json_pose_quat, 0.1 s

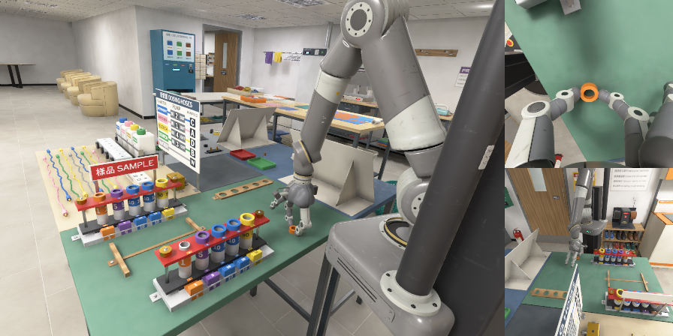R 398 97 825, 0 0 -100, 100 1 0, 30, tips 0 -27 176, 30 125 156, 0 26 178, -30 124 158. Base. Camera -275 549 1347, 86 -35 -37, -35 -94 8
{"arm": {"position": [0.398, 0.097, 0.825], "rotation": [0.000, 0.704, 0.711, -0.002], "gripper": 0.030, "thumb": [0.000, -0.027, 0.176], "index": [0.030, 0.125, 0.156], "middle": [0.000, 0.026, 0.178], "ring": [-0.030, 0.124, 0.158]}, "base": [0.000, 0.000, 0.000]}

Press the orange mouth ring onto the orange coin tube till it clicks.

{"arm": {"position": [0.398, 0.097, 0.824], "gripper": 0.014, "thumb": [0.000, -0.021, 0.174], "index": [0.030, 0.121, 0.160], "middle": [0.000, 0.016, 0.175], "ring": [-0.030, 0.122, 0.159]}}
